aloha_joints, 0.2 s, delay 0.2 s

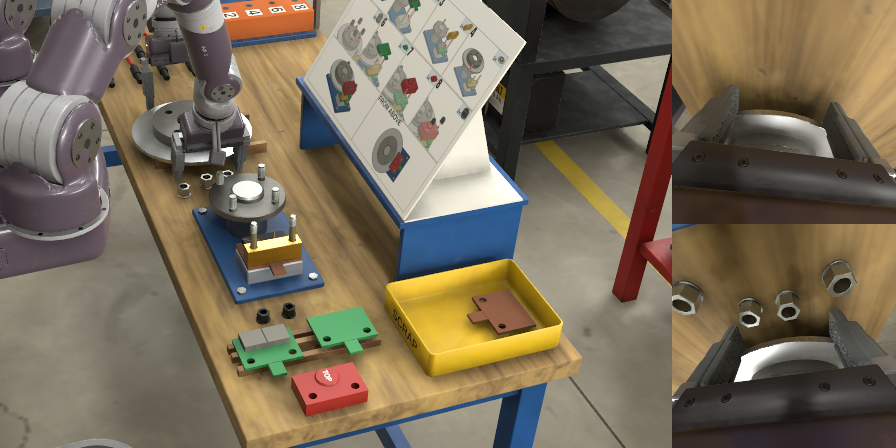R joints -44 52 25 78 52 16 -92, 380 185 21, 2 32 -95, -100 7 0, 94. L joints 39 43 46 60 18 46 -148, 396 401 25, -3 -31 -95, 100 -8 -1, 94. Torso joints 745. Base. Camera -112 -1325 1070, 35 72 -59, 91 -40 6
[0.685, 0.754, 0.795, 1.043, 0.311, 0.797, -2.585, 1.00, -0.764, 0.912, 0.435, 1.368, 0.912, 0.280, -1.604, 1.00, 0.745, 0.000, 0.000, 0.000]

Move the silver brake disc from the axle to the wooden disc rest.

[0.707, 0.785, 0.775, 1.018, 0.336, 0.836, -2.588, 1.00, -0.746, 0.876, 0.514, 1.324, 1.004, 0.301, -1.744, 1.00, 0.745, 0.000, 0.000, 0.000]
